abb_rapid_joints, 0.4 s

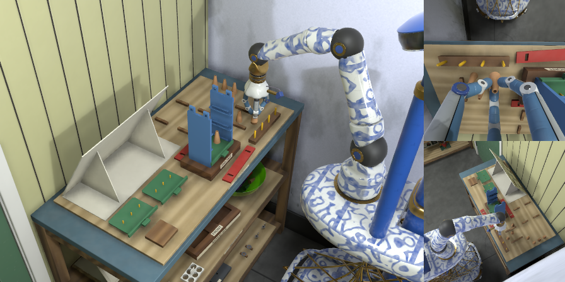R joints 21 21 15 102 -6 57 -64, 500 -72 125, 0 0 -100, 49 87 0, 11, tips 0 -13 146, 13 7 146, -11 6 146. Torso joints 499. Base. Camera -161 1246 1290, 40 -63 -67, -84 -54 0
MoveAbsJ [21.2,21.4,14.8,102.1,-6.4,57.2,-64.4], vmax, fine, tool0;
g_MoveTo 11.2;
Set_thumb [0.0,-13.1,146.4];
Set_index [13.1,7.5,146.3];
Set_middle [-11.1,6.0,146.5];
Set_torso [499.4];
Set_base [0.0,0.0,0.0];

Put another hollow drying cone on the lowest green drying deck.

MoveAbsJ [23.6,8.5,15.5,103.1,-2.3,68.8,-68.5], vmax, fine, tool0;
g_MoveTo 0.0;
Set_thumb [0.0,-7.5,143.5];
Set_index [6.9,3.7,143.3];
Set_middle [-3.7,1.8,142.2];
